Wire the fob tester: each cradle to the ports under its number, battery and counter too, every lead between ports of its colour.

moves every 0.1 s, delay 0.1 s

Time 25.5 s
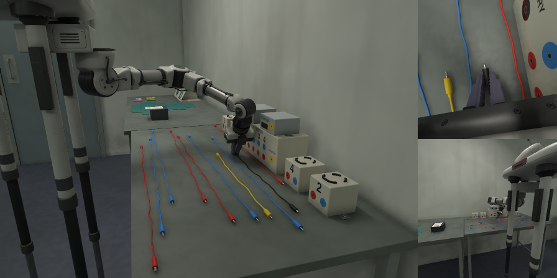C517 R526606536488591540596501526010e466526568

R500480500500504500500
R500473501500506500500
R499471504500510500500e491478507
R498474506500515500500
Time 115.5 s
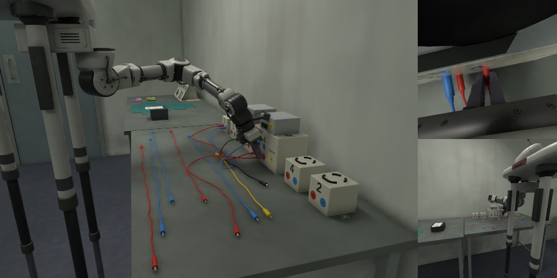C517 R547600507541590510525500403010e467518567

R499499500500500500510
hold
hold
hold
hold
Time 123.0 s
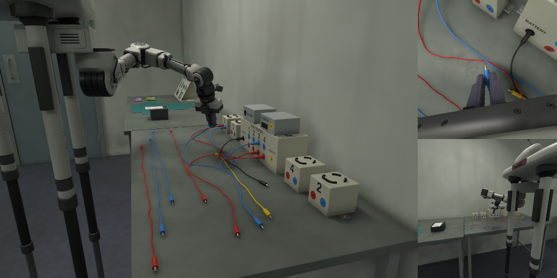C517 R505580553517594531586501449011e422502588

R533501445499521500500e545505486
R533502445499521500500e545506483
R533502446499522500500e544507480
R533503447500522500500e542508479
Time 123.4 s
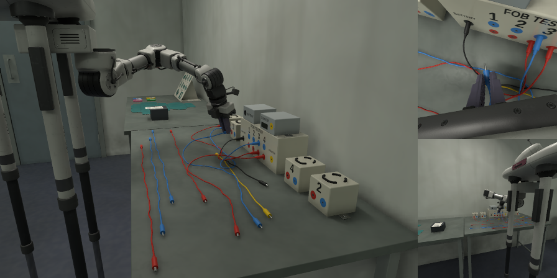C517 R521581526526594521562500422011e446504579

R532504449500521500500e540508477
R531507458499519500500e533510479
R529510469499517499500e525511483
R525513482500515499500
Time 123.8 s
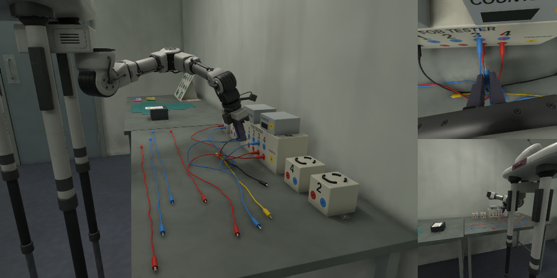C517 R534584508531594513537500407011e461508570

R520514493500511500500
R514512499500507500500
R508508501500505499500
R503504501
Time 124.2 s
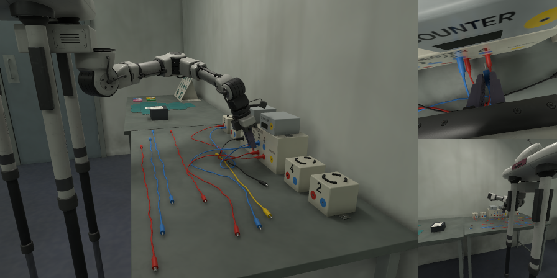C517 R540589506533594509525500403011e464513568

R501501501
hold
hold
hold
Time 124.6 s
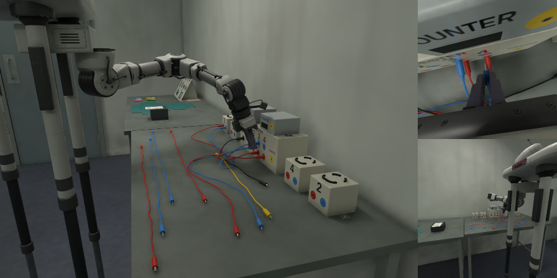C517 R541589506533594509525500403011e464513569

R503499500
R506499499
R508500499
R509500500500500499500
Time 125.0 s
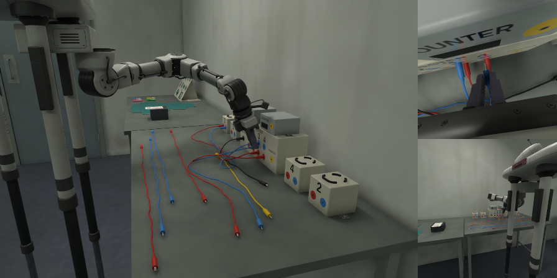C517 R543589506533594509525500403011e465513568

R508500501
R508499502
R506500501
R505500501
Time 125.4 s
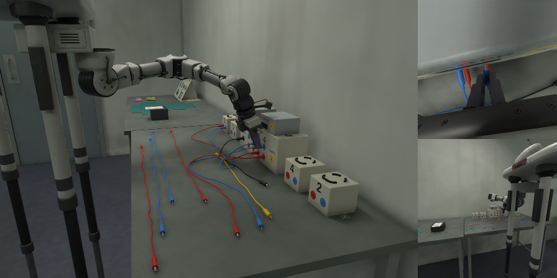C517 R545589506533594509525500403011e466514567

R505500501
hold
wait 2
R504500501
R506500502
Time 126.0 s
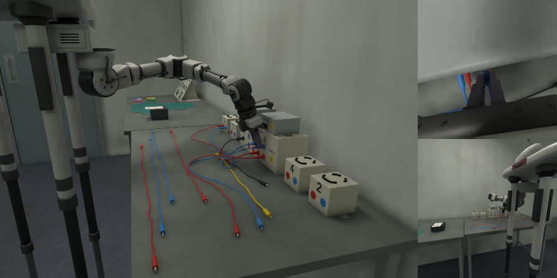C517 R546589507533594509525500403011e467514566

R508500502
R509500502
R511500503e502499498
R512500504e502496497
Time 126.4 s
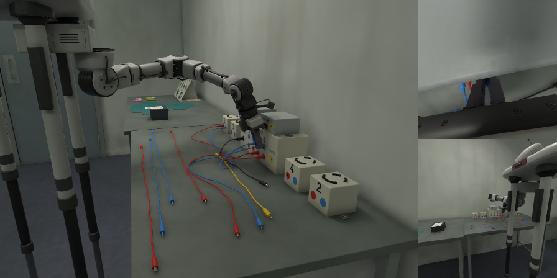C517 R547589507532594508525500403011e467514566

Re501498499
hold
hold
hold
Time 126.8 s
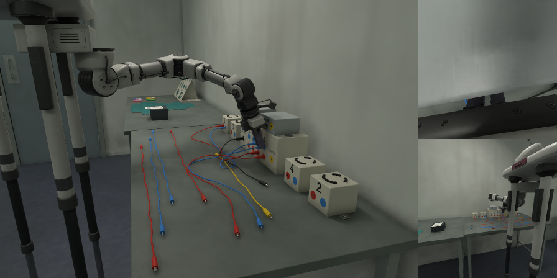C517 R548589507531595508525500403011e468514565

R503499501
R500499500
R499499500
hold
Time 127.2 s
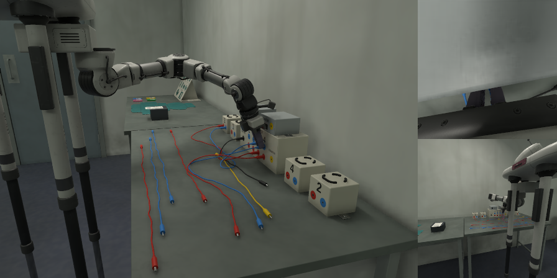C517 R548589507534594509525500403011e467514566

hold
R499499500500500500510
hold
hold
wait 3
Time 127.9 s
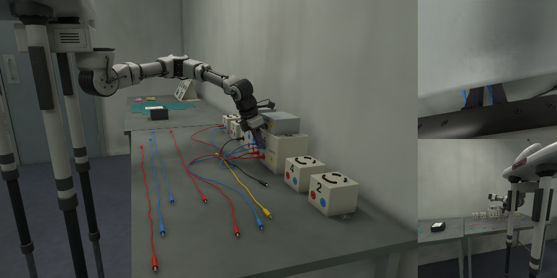C517 R548589507534594509525500403021e467514566

hold
hold
R497497499
R492492498500501500500
R486485496500503500500
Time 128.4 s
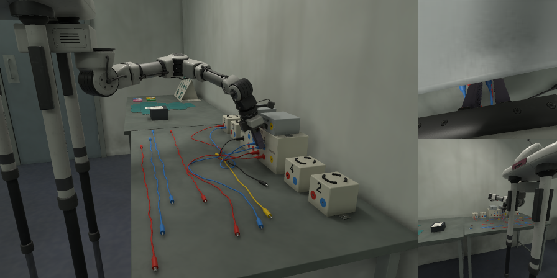C517 R547588507534594509525500403021e466513567

R481480493500505500500
R476478489500507500500e488483507
R472479484500510500500e488483506
R472483477500514499500e491488504
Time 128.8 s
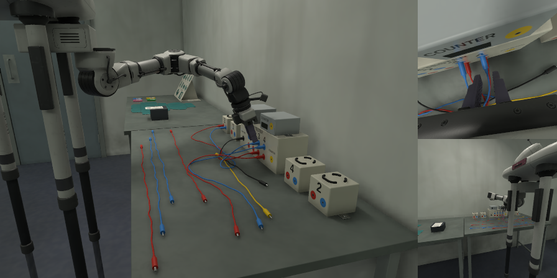C517 R538580503535594506516500401021e461507570

R473489470500518499500e496493501
R475496463500522499500
R475500458500524499500
R475502456500525500500
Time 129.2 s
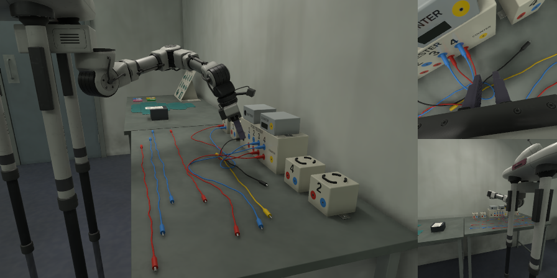C517 R526576489537593495487500401021e461506570

R475502456499525500500e511503491
R475503456499525499500e512503490
R474505457499525499500e514507488
R474508457499525499500e515509488
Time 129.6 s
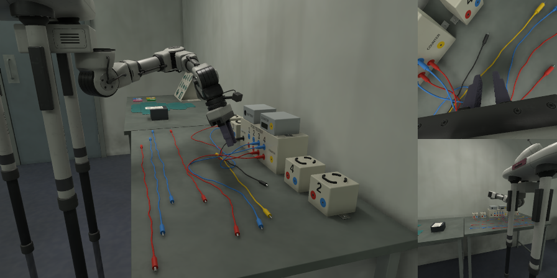C517 R516576473534592483456500410021e465507566

R474509456499526499500e517509485
R474510456499526499500e519510481
R475511457499525499500e519510481
R476513460499524500500
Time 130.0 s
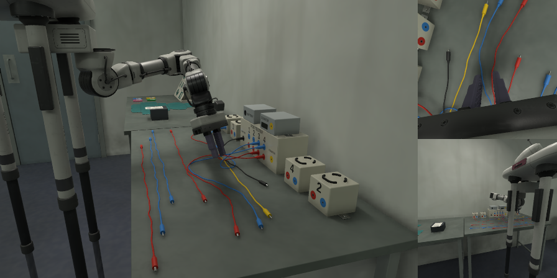C517 R503581452525592469423500437021e475511557

R478515465499522500500
R483519473498519500500
R488523481498516500500
R493525489499513500500e506513492
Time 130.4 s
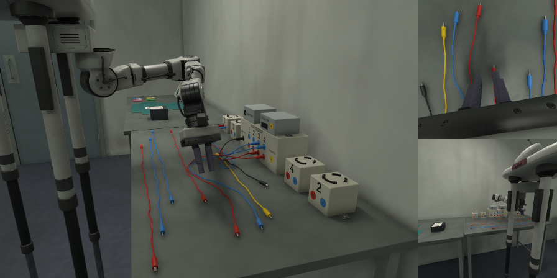C517 R495588438514591461407499464021e480519550

R497524496500509500500
R499518499500505500500
R500511500499503500500
R500505501
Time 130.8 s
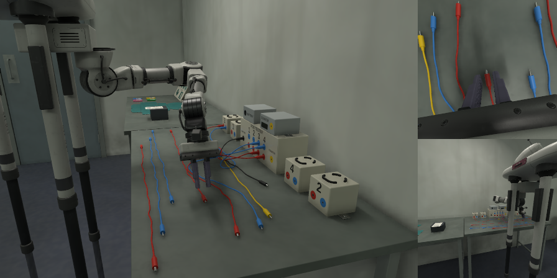C517 R493597436509591459403499475021e481523549

R500502501
hold
hold
R500503501
R501507503
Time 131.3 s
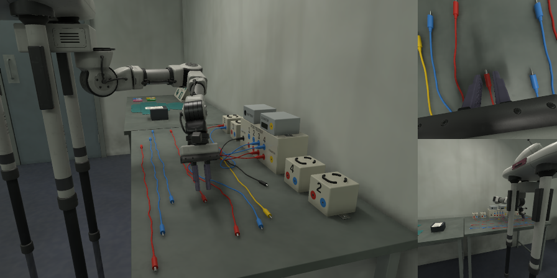C517 R493598437509590458403499476021e481524549

R501511504
R501514504
R501514503
R500513502
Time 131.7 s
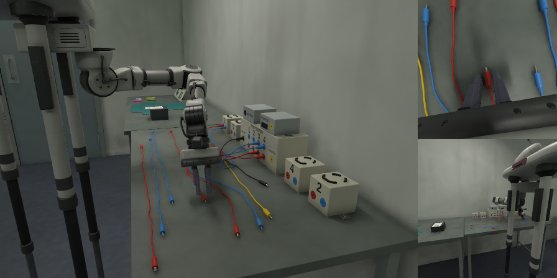C517 R494602438509590458403499476021e480526550

R500509501
R500505500
hold
hold
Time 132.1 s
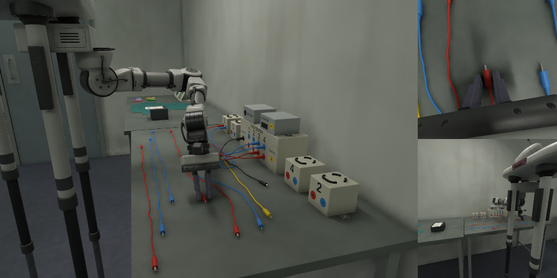C517 R494606438509590458403499476021e480529550

R500501500501500500479
hold
R500501500500500500500
hold
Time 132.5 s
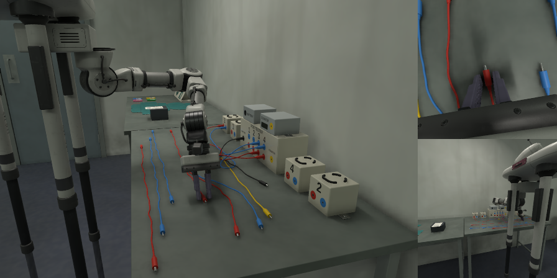C517 R494606438509591459403499476020e480528550

hold
hold
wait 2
R500496499500499500500
R500490499e501490500
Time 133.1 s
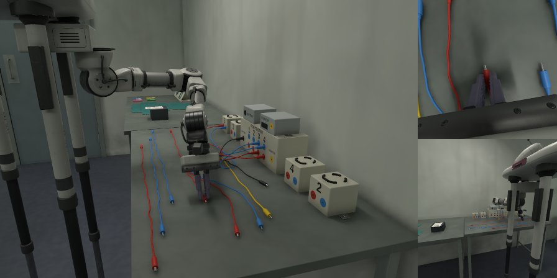C517 R494606438510590458403499475010e480528550

R500479500500498500500
R500470501500496500500
R501465505500494500500
R503464510500492500500
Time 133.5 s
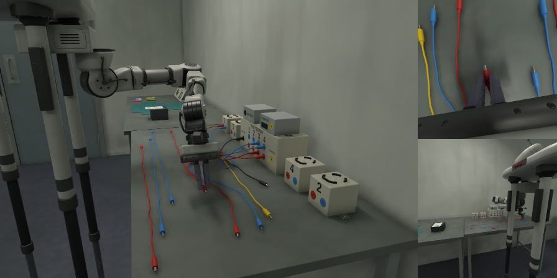C517 R494594439512590459405499470010e480521551

R507469522500488500500e486478517
R510477534500484500500e478481527
R514486547500481500500e470487533
R516493556500478500500e463492538
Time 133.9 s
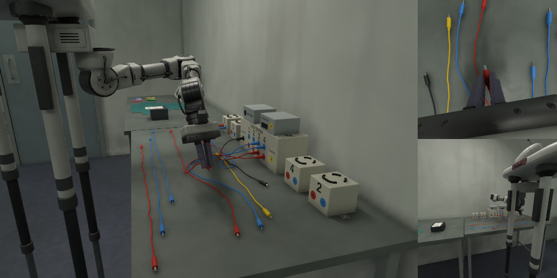C517 R498584453521590463414499449010e470514562

R517495561500477500500e459493537
R517496562500476500500e458494533
R517497563501476500500e459494528
R517498563501476500500e459496526
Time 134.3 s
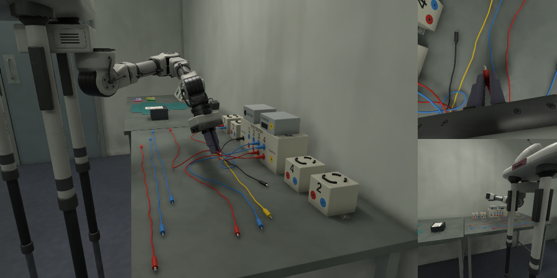C517 R506582479533590473437499422010e452511577

R517499563500476500500e461496521
R517501562500476500500e464498518
R517503562500477500500e467498514
R517504563501476500500
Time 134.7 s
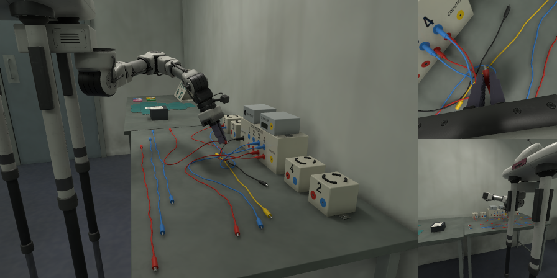C517 R513582503539591484464499407010e440510584

R516505562501476500500
R516506560500477500500e482503506
R516509554500479500500e487504505
R516513545500481500500e495507503
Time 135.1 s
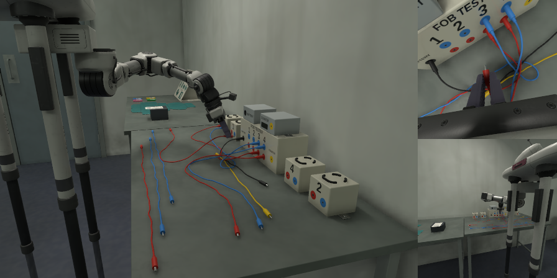C517 R521585531542591500501499400010e428512588

R515519532501484500500
R515524520501488499500
R514525510500491499500
R512523505500494500500
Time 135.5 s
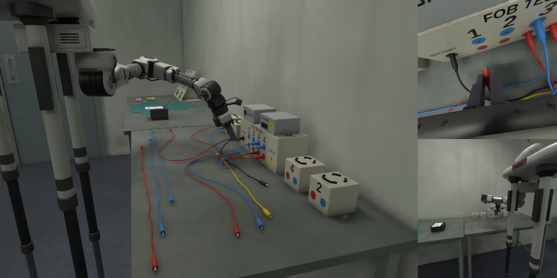C517 R527593541542590508519500402010e430516588

R509517502501496500500
R506511501500497500500e507505498
hold
R501501500500500500500
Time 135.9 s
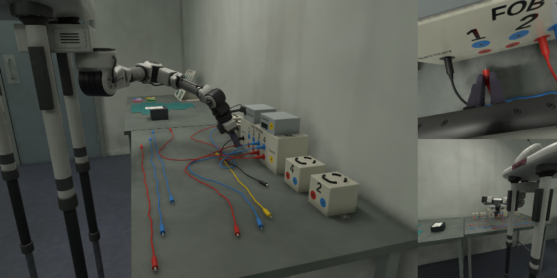C517 R530600542541591510525500403010e435522587

hold
hold
R503500500
R506500500
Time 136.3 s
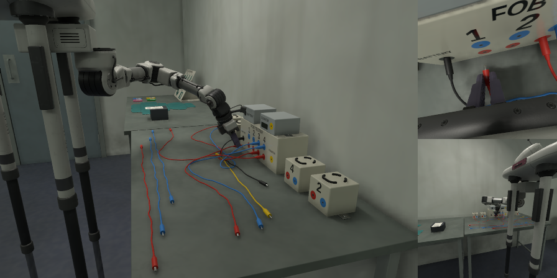C517 R530600542541591510525500403010e435522587

R510500499500500499500
R512499499
R511499500
R509500501
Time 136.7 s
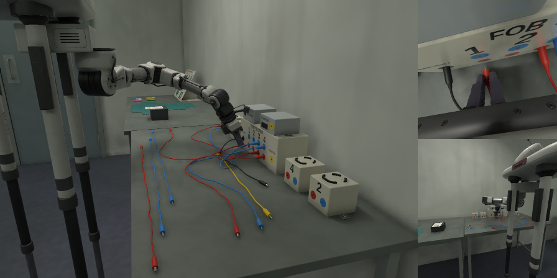C517 R535600542542590510525500403010e439523586

R508500502
R508500502
R509500502
R510500502
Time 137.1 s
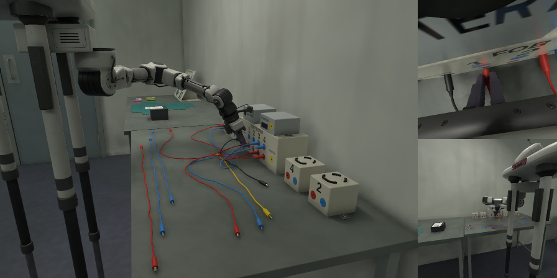C517 R537600543541591510525500403010e440523585

R510500503
R509500502e504499499
Re502498499
hold
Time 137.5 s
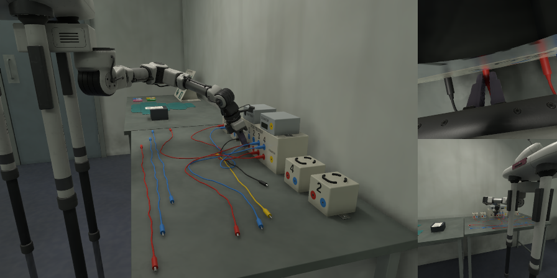C517 R538600543540591510525500403010e441523584

hold
R504499501
R500499500
R499499499
hold
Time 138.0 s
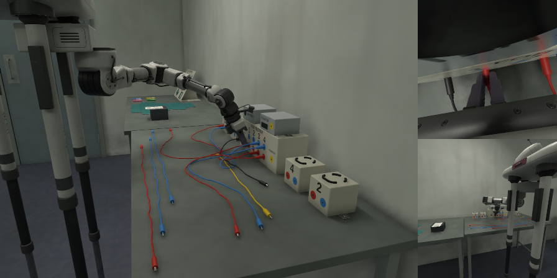C517 R538600543541590510525500403010e441523585

hold
R499499499500500500510
hold
hold
hold
